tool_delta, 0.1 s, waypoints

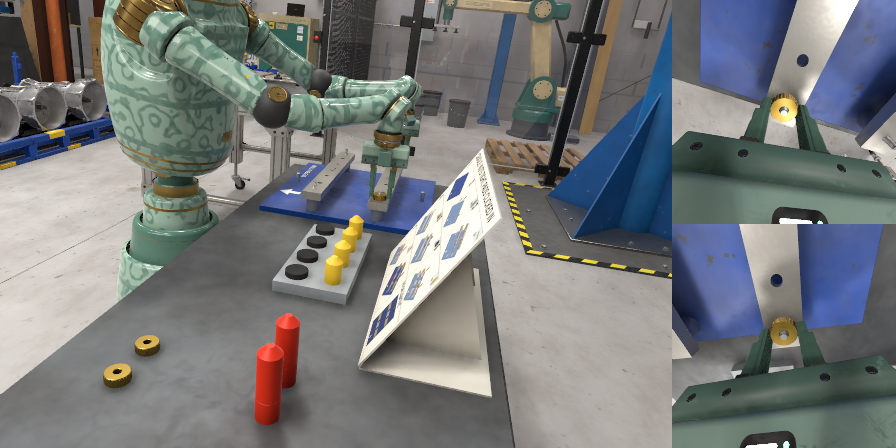R 146 374 1181, 0 100 0, 99 0 -12, 33. L 236 374 1582, 0 100 0, -100 0 10, 33. Base. Camera 464, 3 37 93, 100 -9 0

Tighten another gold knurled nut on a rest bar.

R501500501500500500467 L500500500500500499490 B500500500
